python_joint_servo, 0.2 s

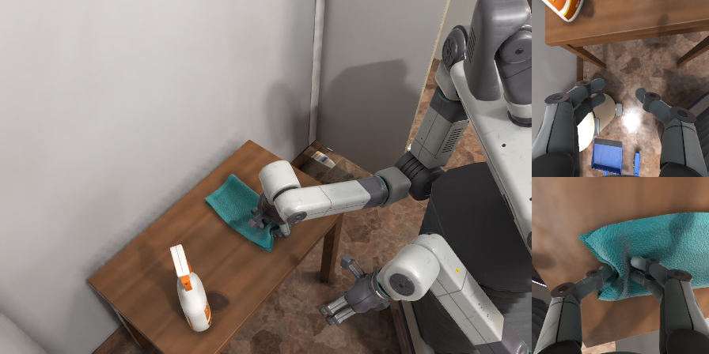R joints 35 -7 -21 103 -13 -107 67, 614 -167 468, 10 -12 -99, 65 -75 15, 25, tips 0 -20 143, 12 22 145, -12 22 145. L joints 17 22 -44 144 -7 -93 86, 494 104 570, 46 -18 -87, -72 -65 -25, 42, tips 0 30 145, 12 -29 147, -12 -29 147. Torso joints 17. Camera 646 531 1567, -2 -62 -78, -100 8 -3
right.servo_j([0.609, -0.120, -0.372, 1.792, -0.233, -1.864, 1.161])
right.gripper.move(0.025)
right.move_thumb(0.000, -0.020, 0.143)
right.move_index(0.012, 0.022, 0.145)
right.move_middle(-0.012, 0.022, 0.145)
left.servo_j([0.301, 0.385, -0.773, 2.511, -0.128, -1.623, 1.509])
left.gripper.move(0.042)
left.move_thumb(0.000, 0.030, 0.145)
left.move_index(0.012, -0.029, 0.147)
left.move_middle(-0.012, -0.029, 0.147)
torso.move(0.017)

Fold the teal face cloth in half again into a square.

right.servo_j([0.604, -0.111, -0.384, 1.791, -0.251, -1.847, 1.169])
right.gripper.move(0.017)
right.move_thumb(0.000, -0.016, 0.142)
right.move_index(0.012, 0.017, 0.144)
right.move_middle(-0.012, 0.017, 0.144)
left.servo_j([0.302, 0.384, -0.773, 2.511, -0.127, -1.624, 1.509])
left.move_middle(-0.012, -0.029, 0.146)
